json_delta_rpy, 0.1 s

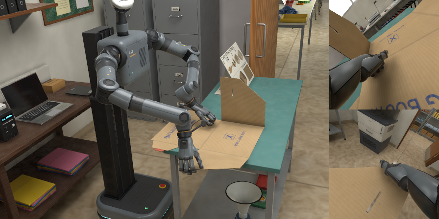R 592 -389 55, 20 25 -95, 16 -96 -22, 0, tips 67 95 80, 27 81 104, 6 85 111, -16 79 106. L 460 83 2, 3 1 -100, -98 -20 -3, 0, tips 66 -95 79, 27 -81 105, 6 -84 110, -16 -80 106. Base. Camera 1084 -1610 937, -41 81 -41, 90 43 -7

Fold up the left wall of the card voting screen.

{"right": {"position": {"x": 0.2, "y": 8.3, "z": 22.6}, "rotation": {"roll": 0.9, "pitch": -0.2, "yaw": 0.0}}, "left": {"middle": {"middle_x": 0.0, "middle_y": -0.9, "middle_z": 1.0}}}
